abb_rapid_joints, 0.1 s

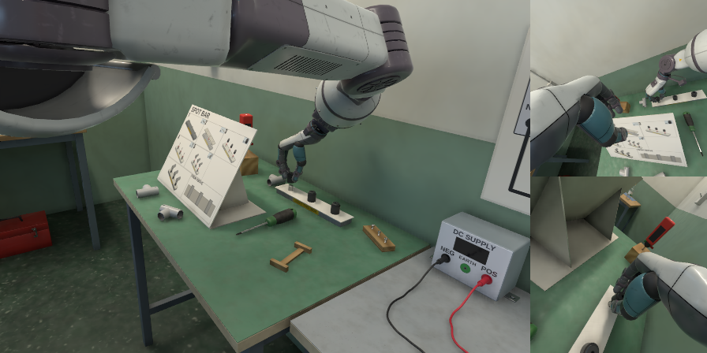R joints 102 19 -117 53 -38 43 113, 866 -29 77, 0 0 -100, 25 97 0, 18, tips 22 39 153, 30 76 154, 6 78 154. L joints 115 49 -81 121 67 -89 70, 651 126 453, 0 1 -100, -100 0 0, 35, tips 21 -31 153, 30 -86 155, 5 -86 155. Torso joints 524. Base. Camera -121 -499 496, 81 46 -37, 51 -86 4
T_ROB_R: MoveAbsJ [101.8,18.5,-117.2,53.1,-37.6,42.5,113.3], vmax, fine, tool0;
T_ROB_R: g_MoveTo 17.7;
T_ROB_R: Set_thumb [22.0,38.7,152.6];
T_ROB_R: Set_index [30.0,75.6,154.3];
T_ROB_R: Set_middle [5.6,78.0,153.9];
T_ROB_L: MoveAbsJ [114.7,49.1,-80.9,120.5,67.3,-88.6,70.2], vmax, fine, tool0;
T_ROB_L: g_MoveTo 34.7;
T_ROB_L: Set_thumb [21.4,-30.5,153.0];
T_ROB_L: Set_index [30.0,-85.7,155.1];
T_ROB_L: Set_middle [5.4,-85.6,154.8];
Set_torso [523.5];
Set_base [0.0,0.0,0.0];

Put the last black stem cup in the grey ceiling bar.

T_ROB_R: MoveAbsJ [101.3,18.4,-117.1,52.7,-37.6,42.5,112.9], vmax, fine, tool0;
T_ROB_R: g_MoveTo 2.6;
T_ROB_R: Set_thumb [23.0,45.7,151.6];
T_ROB_R: Set_index [30.0,70.6,153.3];
T_ROB_R: Set_middle [5.6,75.0,152.9];
T_ROB_L: MoveAbsJ [114.7,49.0,-80.9,120.5,67.3,-88.6,70.2], vmax, fine, tool0;
T_ROB_L: g_MoveTo 35.2;
T_ROB_L: Set_thumb [21.6,-30.0,153.0];
